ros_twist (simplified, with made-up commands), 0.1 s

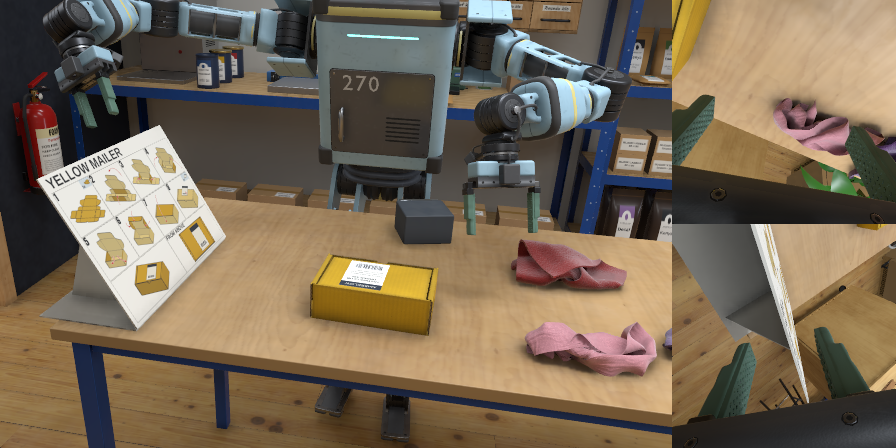R 542 -505 319, 37 47 -80, 1 86 51, 50. L 553 289 170, 34 13 -93, -35 94 0, 110. Base. Camera 1587 161 571, -91 -16 -38, -19 98 3

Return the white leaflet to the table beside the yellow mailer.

right_twist: {linear: {x: 0.000, y: 0.000, z: 0.000}, angular: {x: 0.00, y: 0.00, z: 0.00}}
right_gripper: {position: 0.050}
left_twist: {linear: {x: 0.000, y: 0.000, z: 0.000}, angular: {x: 0.00, y: 0.00, z: 0.00}}
left_gripper: {position: 0.110}
cmd_vel: {linear: {x: -0.004, y: 0.002}, angular: {z: -0.01}}
